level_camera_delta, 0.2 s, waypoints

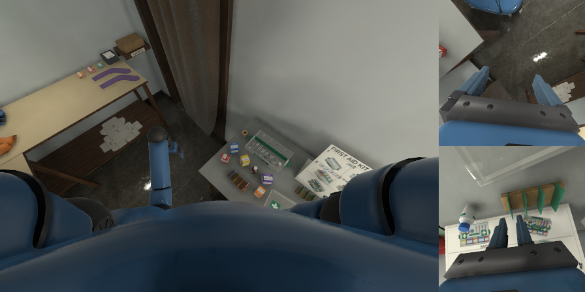R 571 851 100, 28 91 29, -72 0 70, 22. L -259 742 333, -1 100 4, -100 -1 -3, 94. Base. Camera 938, 0 88 47, 100 0 0

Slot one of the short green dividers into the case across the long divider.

R501522501 L500500500 B500500500
